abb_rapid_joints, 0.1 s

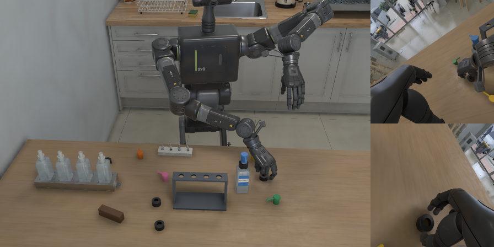R joints 72 -8 -90 54 57 -48 28, 535 181 903, -1 0 -100, 74 68 -1, 47, tips 15 15 125, 24 77 126, 6 76 126, -10 40 66, -21 39 60. L joints -15 124 28 125 91 -55 58, 408 277 1186, 0 0 -100, -100 0 0, 96, tips 15 12 123, 21 -106 124, 4 -106 125, -13 -107 122, -28 -104 102. Torso joints 372. Base. Camera 1713 -220 2014, -82 5 -57, 7 100 -2
T_ROB_R: MoveAbsJ [71.5,-7.6,-89.7,54.2,57.3,-47.7,27.6], vmax, fine, tool0;
T_ROB_R: g_MoveTo 46.6;
T_ROB_R: Set_thumb [14.9,14.6,124.8];
T_ROB_R: Set_index [24.1,76.6,125.8];
T_ROB_R: Set_middle [6.0,75.7,125.7];
T_ROB_R: Set_ring [-9.7,40.0,65.9];
T_ROB_R: Set_little [-21.2,38.8,59.6];
T_ROB_L: MoveAbsJ [-15.4,124.0,28.1,125.4,90.5,-54.9,58.2], vmax, fine, tool0;
T_ROB_L: g_MoveTo 96.0;
T_ROB_L: Set_thumb [15.0,12.0,123.1];
T_ROB_L: Set_index [21.1,-105.6,124.2];
T_ROB_L: Set_middle [4.0,-106.2,125.3];
T_ROB_L: Set_ring [-12.6,-106.9,121.5];
T_ROB_L: Set_little [-28.2,-104.4,102.2];
Set_torso [371.9];
Set_base [0.0,0.0,0.0];

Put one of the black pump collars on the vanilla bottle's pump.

T_ROB_R: MoveAbsJ [70.3,-7.9,-89.9,53.1,56.7,-46.5,27.2], vmax, fine, tool0;
T_ROB_R: g_MoveTo 37.2;
T_ROB_R: Set_thumb [14.8,18.7,124.8];
T_ROB_R: Set_index [24.1,69.9,125.8];
T_ROB_R: Set_middle [6.0,69.5,125.7];
T_ROB_R: Set_ring [-9.7,40.0,65.7];
T_ROB_R: Set_little [-20.5,38.9,58.9];
Set_base [0.0,-0.1,0.0];
